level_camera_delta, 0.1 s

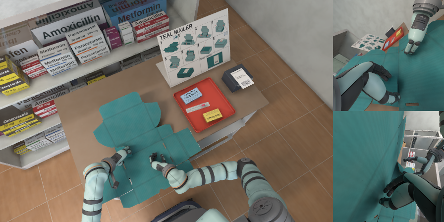R -39 983 219, 2 64 77, -100 -2 4, 14, tips 13 26 105, 18 52 105, 4 52 105. L -190 950 204, 9 98 15, -53 17 -83, 41, tips 12 -13 104, 18 -66 105, 3 -67 105. Base. Camera 1719, 0 91 42, 100 0 0

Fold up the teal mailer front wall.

R500512500498500498509t500500500i507519502m500499500 L515494481496500509508t500504500i500496500m500494500 B500500500
